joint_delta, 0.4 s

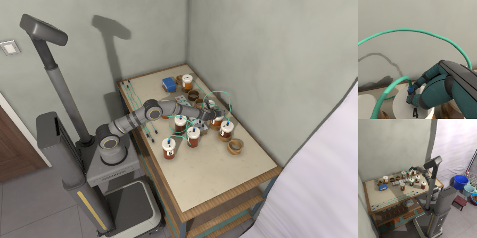R joints 0 62 -11 57 83 23 -21, 755 26 155, 36 67 -65, 87 -50 -3, 2, tips 11 28 105, 15 47 105, 5 38 53. Torso joints 565. Base. Camera 72 -795 1187, 30 62 -73, 90 -43 0

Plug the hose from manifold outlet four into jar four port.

R484509474484468506547498t506534482i505470482m500500500 B500500500
